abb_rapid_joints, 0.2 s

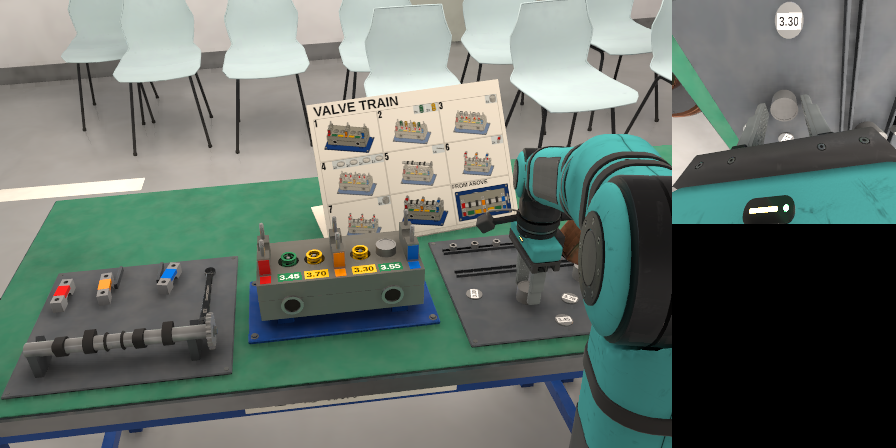R joints 8 -2 118 0 64 76, 594 -79 811, 0 0 -100, 99 10 0, 46. Camera -269 224 1500, 85 3 -53, 0 -100 -5
MoveAbsJ [8.4,-2.1,118.0,0.0,63.9,75.6], vmax, fine, tool0;
g_MoveTo 46.2;

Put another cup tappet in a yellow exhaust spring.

MoveAbsJ [8.4,-2.0,117.9,0.0,63.9,75.6], vmax, fine, tool0;
g_MoveTo 9.8;
